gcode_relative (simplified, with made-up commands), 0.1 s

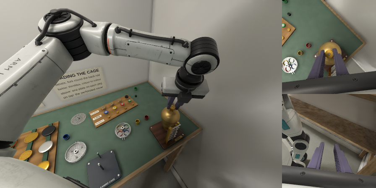R 243 -161 702, 13 88 -46, 99 -14 0, 30. L 482 10 1042, 33 8 -94, 26 -97 1, 24. Base. Camera 149 31 1361, 72 28 -64, 36 -93 0

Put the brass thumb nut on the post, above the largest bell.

T2 G91 G1 X-0.2 Y-0.2 Z0.0 A0.0 B0.2 C-8.3 S0.0
